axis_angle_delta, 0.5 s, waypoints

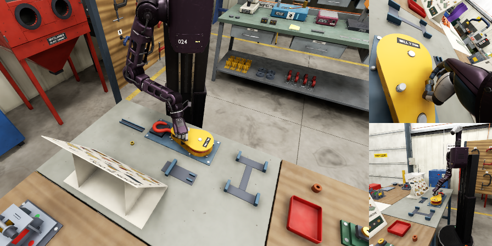R 301 -29 61, 0 1 -100, 95 31 0, 7, tips 15 25 90, 16 52 92, 6 37 53, -8 36 47, -19 35 43. Base. Camera 918 -58 787, -70 4 -71, 4 100 2

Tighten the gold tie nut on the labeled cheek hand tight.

position: -0.2 -0.2 0.0; rotation: -0.04 0.00 -1.00 17.9; gripper: 0.0; thumb: 0.1 0.9 -0.4; index: 0.1 -1.0 -0.5; middle: 0.0 0.0 0.0; ring: 0.0 -0.1 0.2; little: 0.0 0.0 0.0
base: 0.0 -0.1 0.0
